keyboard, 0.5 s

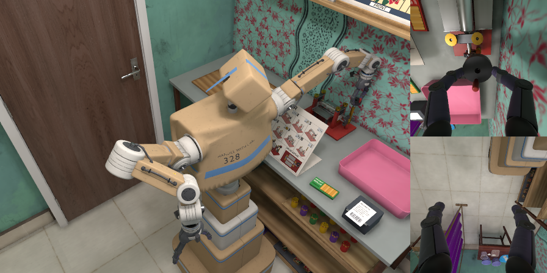R -60 1116 594, 0 100 0, 80 0 60, 126, tips 0 -74 146, 0 74 147. L 784 1130 1435, -1 100 -1, 81 1 58, 46, tips 0 31 145, 0 -32 146. Base. Camera 1345, -1 69 72, 100 2 0

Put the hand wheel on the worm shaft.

L> f9 x15 thumb 0 1 1 index 0 0 -1
